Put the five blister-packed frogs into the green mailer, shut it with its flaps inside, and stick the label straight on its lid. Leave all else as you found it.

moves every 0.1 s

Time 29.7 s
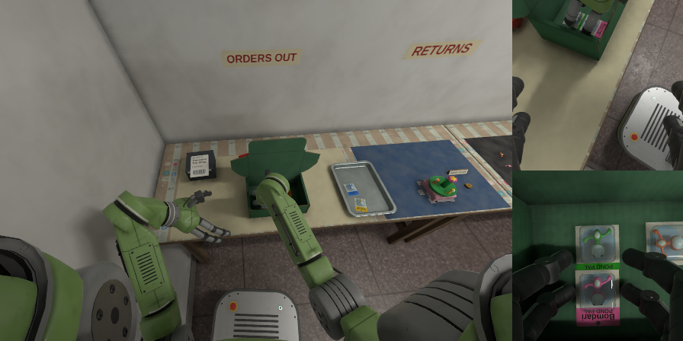C554 R510682350496593538599500511043t518471647i518530647m482530647r482470647e545628257 L466646315551580532549504413126t518574647i518426647m482426647r482574647e457636232

hold
R500486500e499501502 Le500499500
R500472500
R500457500
R505452499
R520458501500499500500
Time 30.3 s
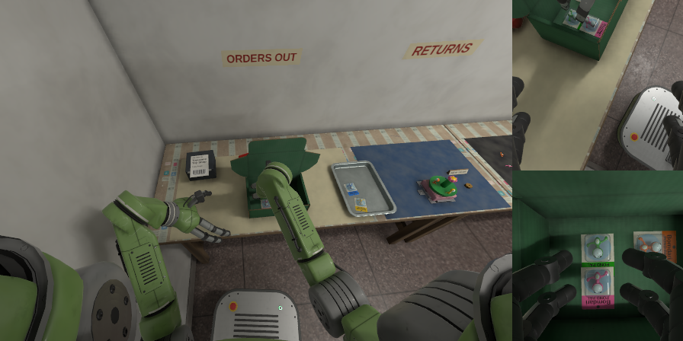C554 R511667350496592538599500511043t518471647i518530647m482529647r482471647e545625258 L466646315551580532549504413126t518574647i518426647m482426647r482574647e457635232

R536470504
R548484505500498500500
R553493506
R556498506500499500500
R555498506501499500500
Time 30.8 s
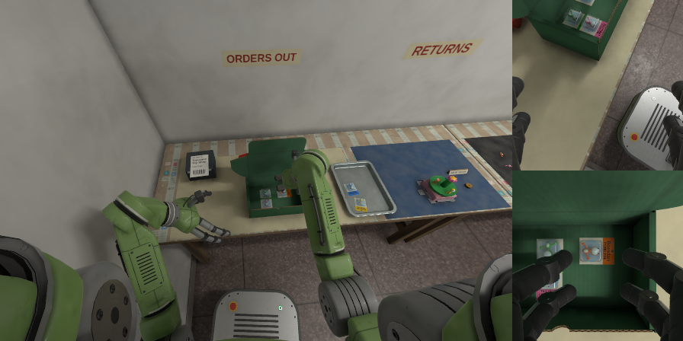C554 R534659353494592538599500514043t518470647i518530647m482529647r482471647e549623257 L466646315551580532549504413126t518574647i518426647m482426647r482574647e457635232

R555498506501498499500
R555498506501498499500
R555499507
R554501508501499500500
R554504511501498500500
